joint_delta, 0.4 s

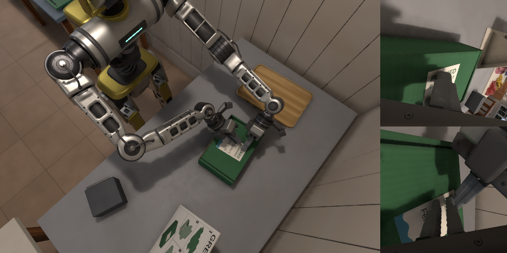R joints 59 12 -87 85 13 -65 -15, 557 35 98, 75 16 -65, 63 13 76, 10. L joints 59 4 -34 30 77 -76 6, 598 30 95, 2 -71 -70, 1 -70 71, 0. Torso joints 468. Base. Camera 578 -300 926, -24 30 -92, 79 62 0

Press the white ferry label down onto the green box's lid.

R468525487593464439534501 L503495498483497505494500 B500500500
